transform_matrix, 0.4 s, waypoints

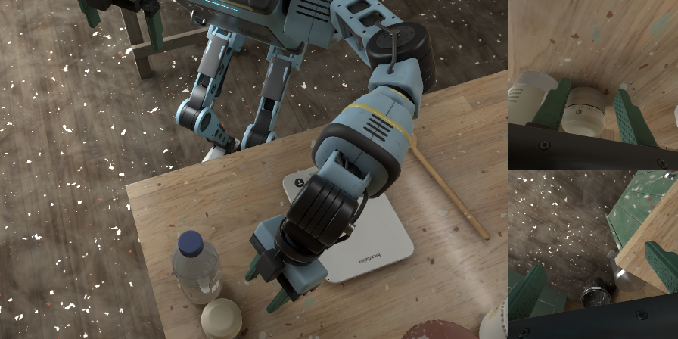R 467 19 1151, 0 0 -100, 0 100 0, 110. L 707 379 964, 34 -21 -91, 52 86 0, 50. Camera 917 452 1713, -46 -21 -86, -42 91 1
right matrix: -1.000 -0.001 0.001 0.467 -0.001 1.000 0.000 0.019 -0.001 0.000 -1.000 1.151; gripper: 0.110
left matrix: -0.785 0.516 0.344 0.707 0.470 0.857 -0.212 0.379 -0.404 -0.004 -0.915 0.964; gripper: 0.050

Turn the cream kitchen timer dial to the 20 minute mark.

left matrix: -0.609 0.626 0.487 0.732 0.474 0.780 -0.408 0.373 -0.636 -0.017 -0.772 0.979; gripper: 0.066
